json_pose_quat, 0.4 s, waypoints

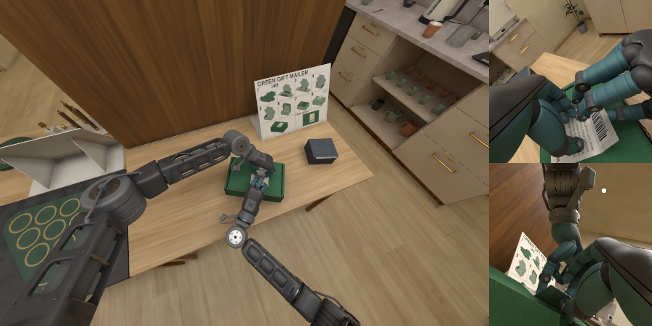R 495 -60 890, 81 -40 -42, 38 -20 91, 24, tips 13 25 124, 23 64 125, 6 64 125, -10 41 63. L 540 -73 874, 0 1 -100, 4 100 1, 30, tips 16 -23 125, 23 -69 125, 6 -68 125, -10 -40 66. Base. Head 0 60. Camera 227 0 1505, 50 0 -87, 0 -100 0
{"right": {"position": [0.495, -0.060, 0.890], "rotation": [0.455, 0.719, 0.441, 0.284], "gripper": 0.024, "thumb": [0.013, 0.025, 0.124], "index": [0.023, 0.064, 0.125], "middle": [0.006, 0.064, 0.125], "ring": [-0.010, 0.041, 0.063]}, "left": {"position": [0.540, -0.073, 0.874], "rotation": [0.002, 0.019, 1.000, 0.005], "gripper": 0.030, "thumb": [0.016, -0.023, 0.125], "index": [0.023, -0.069, 0.125], "middle": [0.006, -0.068, 0.125], "ring": [-0.010, -0.040, 0.066]}, "base": [0.000, 0.000, 0.000], "head": [0.000, 1.047]}

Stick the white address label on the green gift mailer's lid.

{"right": {"position": [0.486, -0.059, 0.893], "rotation": [0.455, 0.719, 0.442, 0.283], "gripper": 0.011, "thumb": [0.017, 0.028, 0.124], "index": [0.024, 0.064, 0.125], "middle": [0.005, 0.064, 0.125], "ring": [-0.010, 0.041, 0.065]}, "left": {"position": [0.539, -0.071, 0.859], "rotation": [0.001, 0.017, 1.000, 0.008], "gripper": 0.031, "thumb": [0.014, -0.028, 0.124], "index": [0.023, -0.073, 0.126], "middle": [0.006, -0.075, 0.128]}, "base": [0.000, 0.000, -0.001], "head": [-0.002, 1.047]}
